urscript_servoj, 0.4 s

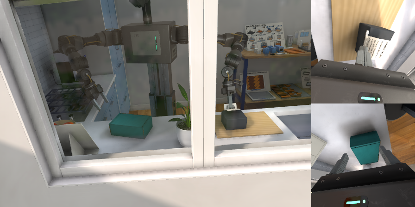R joints 96 35 -116 98 -45 14 64, 538 -171 182, -1 43 -91, -100 -1 0, 91. L joints 115 114 -138 121 -47 -31 16, 295 588 107, 41 15 -90, 85 30 44, 0. Torso joints 936. Base. Camera 1636 616 779, -84 -33 -43, -32 94 -9
servoj([1.6805, 0.6179, -2.0177, 1.7140, -0.7881, 0.2411, 1.1254]) # right
rq_move(43) # right
servoj([2.0079, 1.9876, -2.4018, 2.1142, -0.8212, -0.5408, 0.2836]) # left
rq_move(255) # left
set_torso([0.936])
set_base([0.000, 0.000, 0.0000])

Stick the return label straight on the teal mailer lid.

servoj([1.6830, 0.6210, -2.0172, 1.7176, -0.7895, 0.2420, 1.1260]) # right
servoj([2.0000, 1.9274, -2.2757, 2.1171, -0.9666, -0.4871, 0.4002]) # left
rq_move(254) # left
set_torso([0.935])
set_base([0.000, 0.000, 0.0005])
